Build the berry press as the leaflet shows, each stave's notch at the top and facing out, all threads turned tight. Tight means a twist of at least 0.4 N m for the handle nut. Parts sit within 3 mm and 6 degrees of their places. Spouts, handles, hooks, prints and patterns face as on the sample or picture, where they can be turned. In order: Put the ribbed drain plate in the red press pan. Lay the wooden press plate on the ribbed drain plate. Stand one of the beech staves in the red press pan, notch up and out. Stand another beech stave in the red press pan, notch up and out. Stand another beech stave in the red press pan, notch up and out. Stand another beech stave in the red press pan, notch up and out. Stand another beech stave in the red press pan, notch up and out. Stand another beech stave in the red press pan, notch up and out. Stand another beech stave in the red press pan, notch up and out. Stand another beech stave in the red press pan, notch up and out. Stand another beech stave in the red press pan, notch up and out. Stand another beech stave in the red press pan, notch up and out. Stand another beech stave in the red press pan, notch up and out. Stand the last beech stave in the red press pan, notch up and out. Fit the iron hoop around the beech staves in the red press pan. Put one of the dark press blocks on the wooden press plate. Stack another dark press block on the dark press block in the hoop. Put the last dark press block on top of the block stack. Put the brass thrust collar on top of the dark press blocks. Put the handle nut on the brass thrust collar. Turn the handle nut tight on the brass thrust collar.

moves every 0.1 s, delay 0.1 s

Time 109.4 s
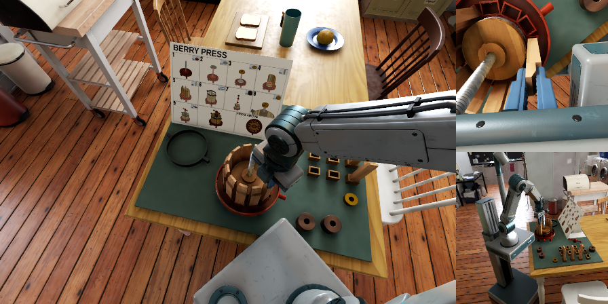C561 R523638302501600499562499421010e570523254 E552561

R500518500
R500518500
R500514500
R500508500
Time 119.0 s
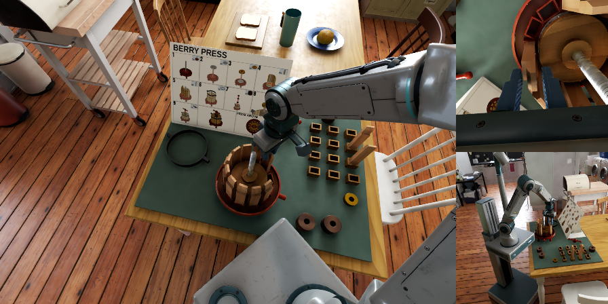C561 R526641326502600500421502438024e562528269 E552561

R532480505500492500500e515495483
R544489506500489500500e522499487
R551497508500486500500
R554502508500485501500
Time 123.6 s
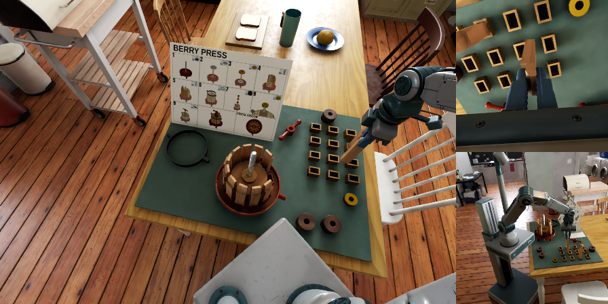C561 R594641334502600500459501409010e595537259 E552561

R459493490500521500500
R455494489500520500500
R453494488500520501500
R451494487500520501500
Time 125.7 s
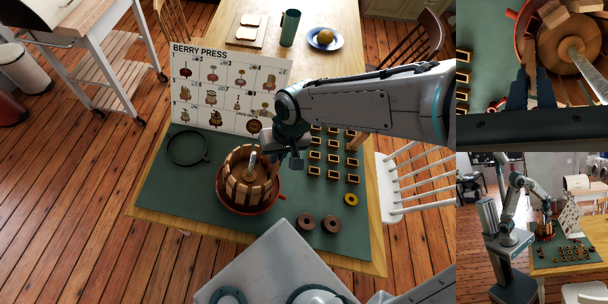C561 R529636318502600500401502487010e556521256 E552561

R502504501
R501507501e506504507
R501510501
R500515500
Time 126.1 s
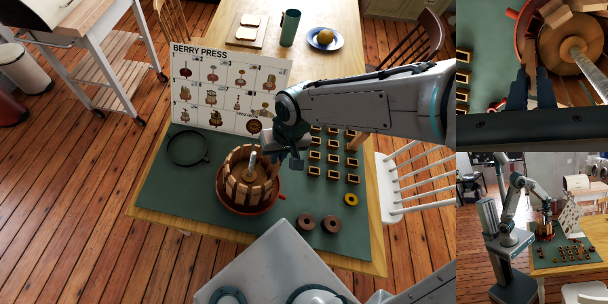C561 R530638318502600500401502486010e557522258 E552561

R500519500
R500517500
R500511500
R500505499
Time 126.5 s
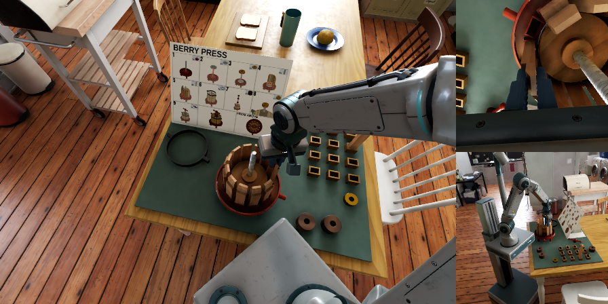C561 R530644318502600500401502486010e559525263 E552561

hold
hold
R500501500500500500514
hold
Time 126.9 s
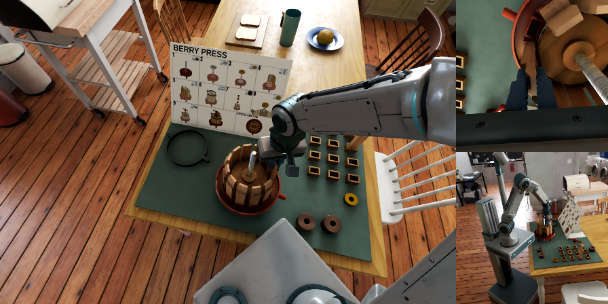C560 R529645318502600501401502486010e559525264 E552561

hold
hold
R500498500
R500487500
R501472500500498500500
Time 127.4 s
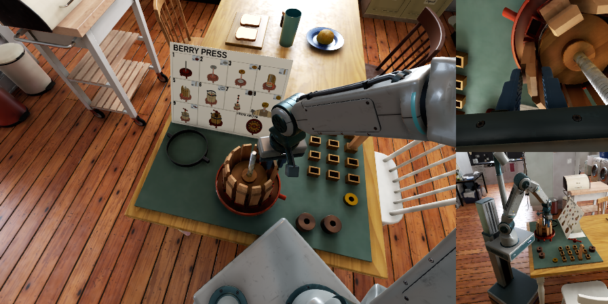C561 R529645318502600501401502486024e559525264 E552561

R504459501500492500500
R509456504500485501500
R522467510499481501500
R536483516500480500500
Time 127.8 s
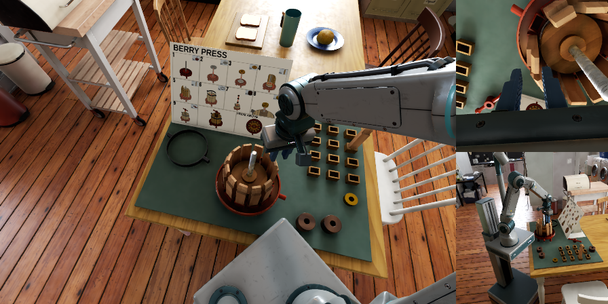C560 R531631319502600501403502476024e558521253 E552561

R547499521500480500500
R551508523500481500500
R553512524500482500500
R554513524500482500500
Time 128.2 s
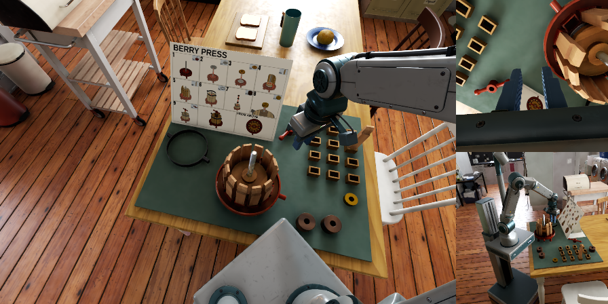C560 R548628326501600500413501450024e566522255 E552561

R554513524500481500500
R553513524500481500500
R553512524501482500500e538524514
R553512523501482500500
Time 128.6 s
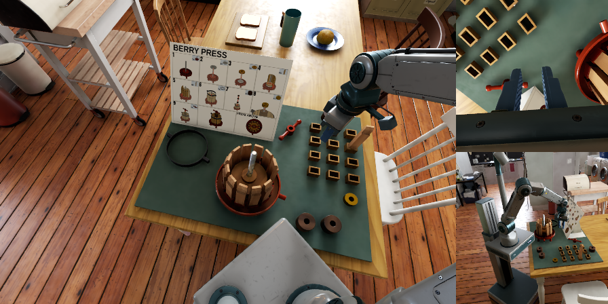C561 R570634336501600500429500429024e580530262 E552561

R553512523501482500500
R553513524500482500500
R553512524501482500500
R552512523501482500500
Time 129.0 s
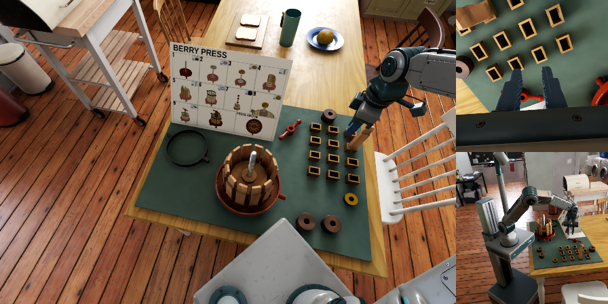C561 R591639346500600500450500414024e595542267 E552561

R546511519501483500500
R536511517501484500500
R525511512501489499500
R516511507500494499500
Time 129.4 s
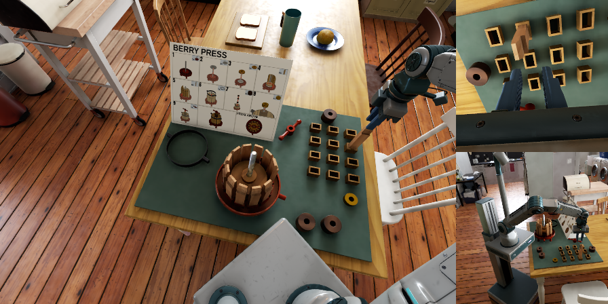C561 R610643354499600500472500404024e605554272 E552561

R508507504
hold
R500500500
hold
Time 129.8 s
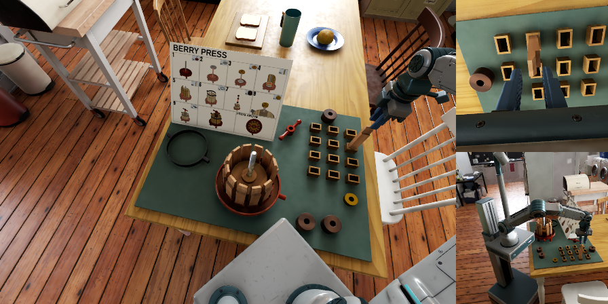C561 R614646356500600500477500403024e606558274 E552561

R500501500
R500508500
R500515499
R500521499
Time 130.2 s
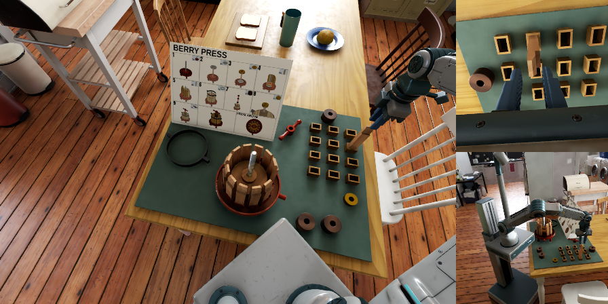C560 R614647356500600500477500403024e607558274 E552561

R500521500
R499518500
R500514500
R500508499
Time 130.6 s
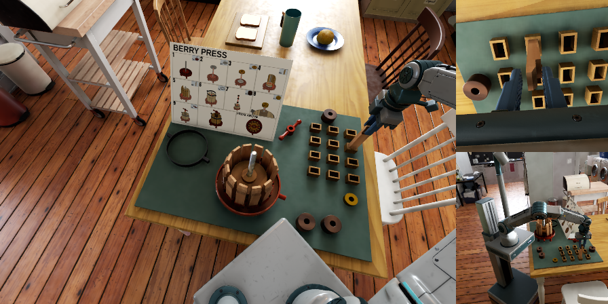C561 R614655356500600500477500403024e608561276 E552561

hold
hold
R500499500500500500476
hold
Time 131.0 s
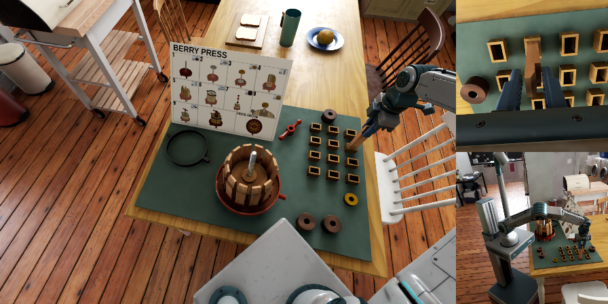C561 R614658356500600500477500403024e608562277 E552561

hold
hold
R500498500
R500489500e501497495
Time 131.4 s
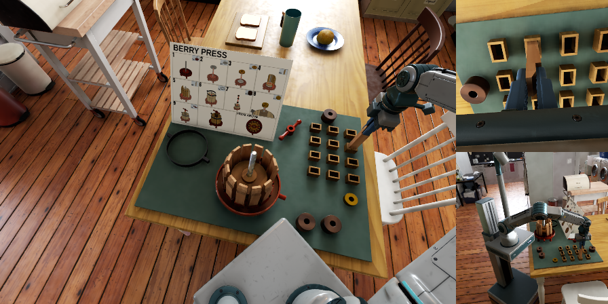C561 R614657356500600500477500403010e608562277 E552561

R500477500
R500470499
R497469498500499500500
R486476493500497500500
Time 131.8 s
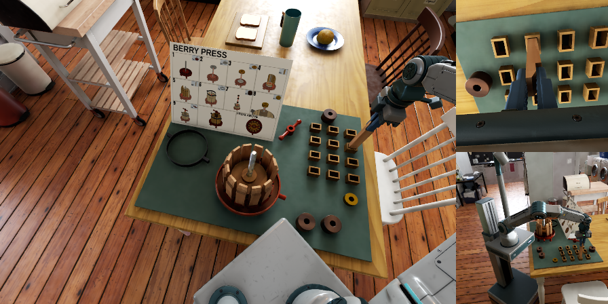C561 R614650356500600500477500403010e607559275 E552561

R475484487500496500500
R471491485500492500500
R474494485500488500500
R475495486500484500500
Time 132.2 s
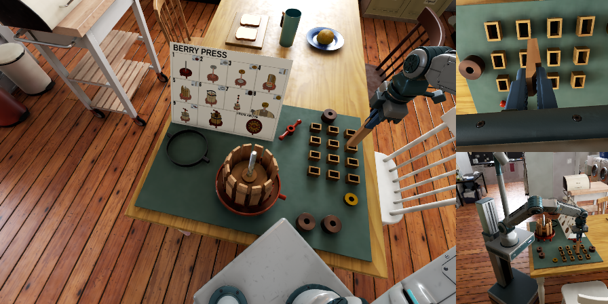C560 R606643352501600500483500401010e604551270 E552561

R473494485500482500500
R469494483500480500500
R466495481500480500500e496488488
R462495479500480500500
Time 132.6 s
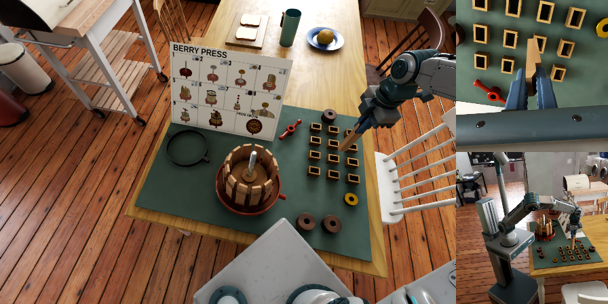C561 R595641345501600500508500400010e602546266 E552561

R460494478499480500500
R458494477499480500500
R457494476500480500500
R456495476500481501500
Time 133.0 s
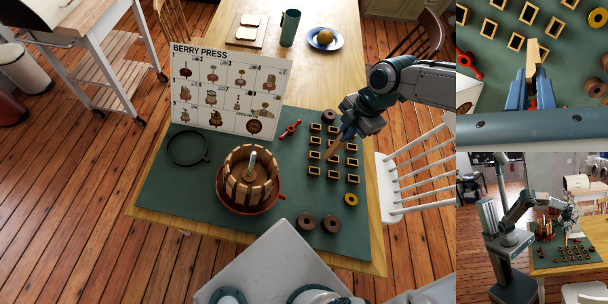C561 R579639337501600499536499407010e598540261 E552561

R456494476499481501500
R457494477499480500500
R458495477500480500500
R460495477500480500500e493494497
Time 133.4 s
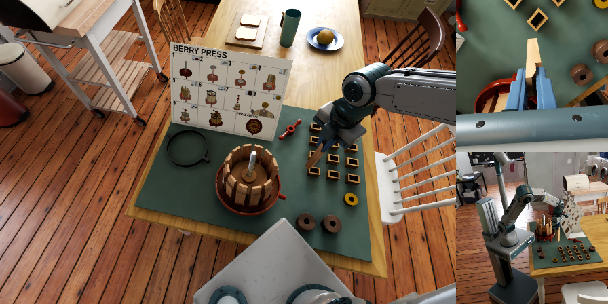C561 R561637327501600499560499420010e593535258 E552561

R463496479499480500500e495497499
R466496482499480500500
R468496483500481501500
R473497485500482501500
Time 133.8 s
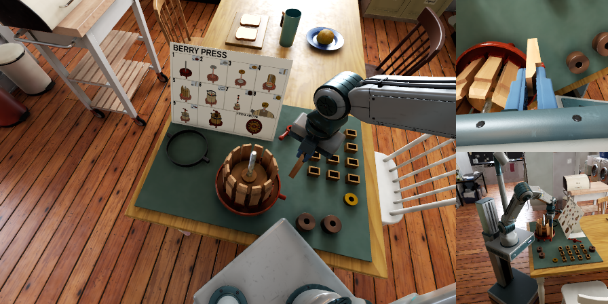C561 R546635319502600499580498441010e589533257 E552561

R476498486499483501500
R473498485499488500500
R471499484
R477503487500498500500
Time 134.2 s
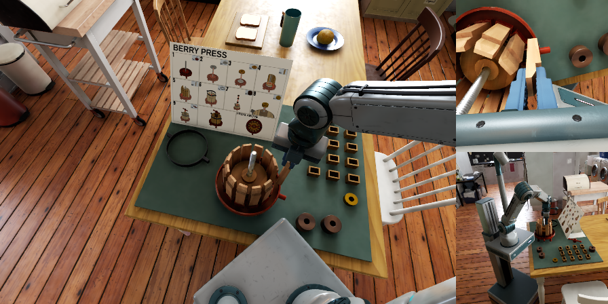C561 R534634312501600498592498461010e587532258 E552561

R486508493
R496507498
R499503499
hold
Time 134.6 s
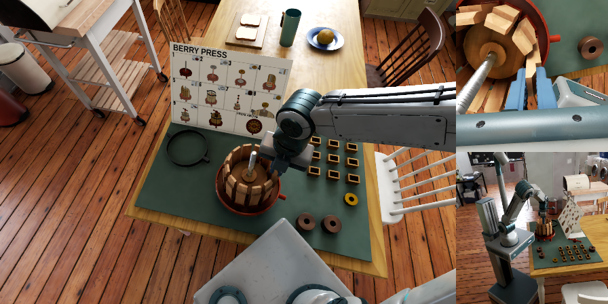C561 R528636309501600498593498462010e584531260 E552561

hold
hold
hold
R500503500
R500506499
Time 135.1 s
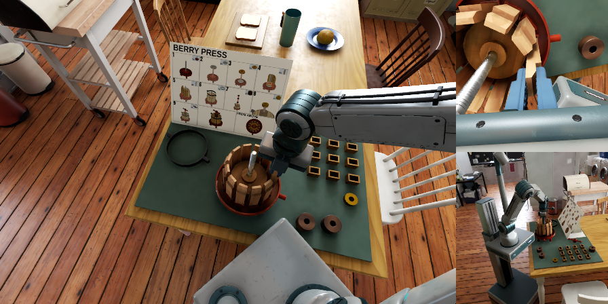C561 R528636309501600498593498462010e584531260 E552561

R500509499
R500511499
R501515500
R500518501
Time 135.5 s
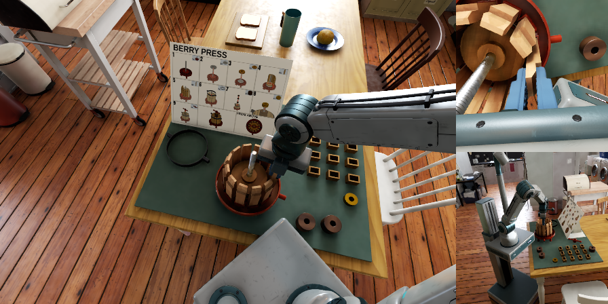C561 R528639309501600498593498462010e584532263 E552561

R500517500
R500512500
hold
hold
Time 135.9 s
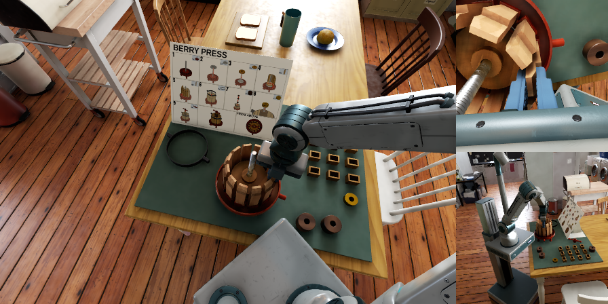C561 R528646309501600498593498462010e583534267 E552561

R500502500500500500514
hold
hold
hold
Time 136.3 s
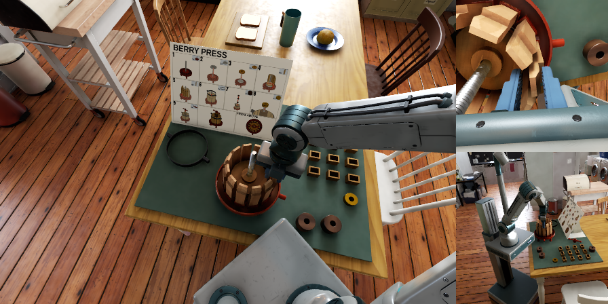C560 R528646309502600499593498462024e583534267 E552561

R500499500
R500487500
R500472500500502500508
R499458500501509501500
R497452502502515502500
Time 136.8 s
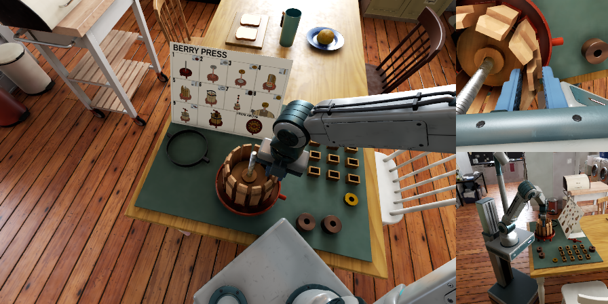C561 R528641309501600499592498461032e583532263 E552561

R493454504502519503500
R490459506501520504500
R486467509501519503500
R483474512501517503500
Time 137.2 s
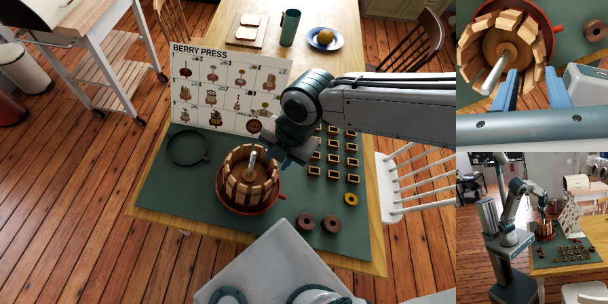C560 R525623310498600502580503440032e580526251 E552561

R473483517500517503500
R465491523500518504500
R458503528500518503500e476505535
R455513530500518503500e478511543
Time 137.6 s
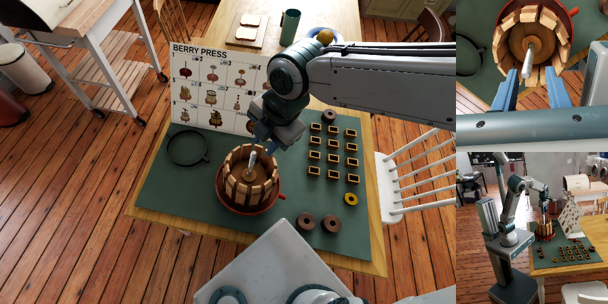C560 R515615317494600504563507422032e572524253 E552561

R455521530500517503500e478516547
R457525529501515503500e477518545
R461526526501516503500
R464525524500517504500
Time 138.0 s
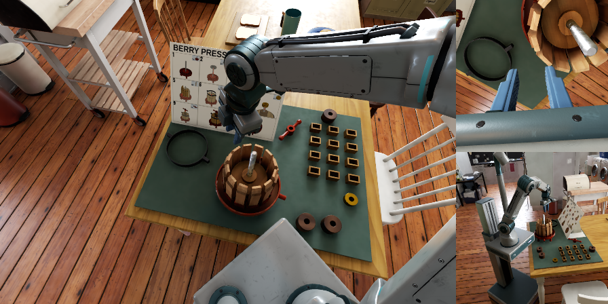C561 R497622329491599506542509410032e562529271 E552561

R465526523500518505500
R465528524500519505500
R463531525500520504500
R462534526499520504500
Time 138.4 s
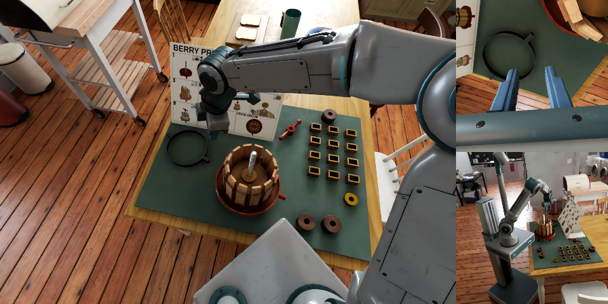C561 R483632339487599509518511402032e552537284 E552561

R461536526499520505500
R461536526499520506500
R461536526499519505500
R462536526499519505500
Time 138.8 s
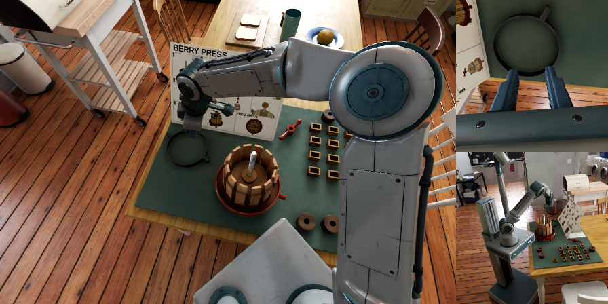C561 R467646350483598511489509401032e539549296 E552561

R464534525499520506500
R467531522499520506500
R471528520498519506500
R473526518498519506500
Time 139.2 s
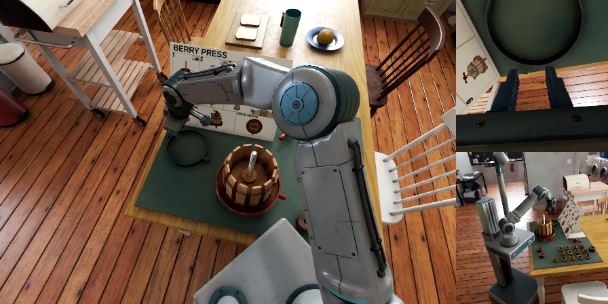C561 R452660360480597515462506408032e525562303 E552561

R476525518499515505500
R477524516499509503500
R481522513500505502500
R486519509
